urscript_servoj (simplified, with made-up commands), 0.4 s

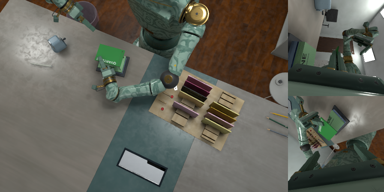R joints 86 65 -48 122 -89 103 -138, 415 -189 985, -12 62 -77, -28 -77 -57, 110. L joints 84 15 -89 63 -35 86 -47, 501 -78 878, -51 -86 5, -8 10 99, 3. Torso joints 184. Base. Camera 765 429 1991, -20 -17 -96, -59 81 -2
right: servoj([1.4958, 1.1405, -0.8379, 2.1338, -1.5559, 1.7924, -2.4115])
right: rq_move(0)
left: servoj([1.4690, 0.2600, -1.5548, 1.0930, -0.6039, 1.5036, -0.8229])
left: rq_move(249)
set_torso([0.184])
set_base([0.000, 0.000, 0.0000])

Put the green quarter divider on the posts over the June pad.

left: servoj([1.4505, 0.2299, -1.5639, 1.0295, -0.6269, 1.5526, -0.8673])
left: rq_move(254)
set_base([0.000, 0.000, -0.0002])
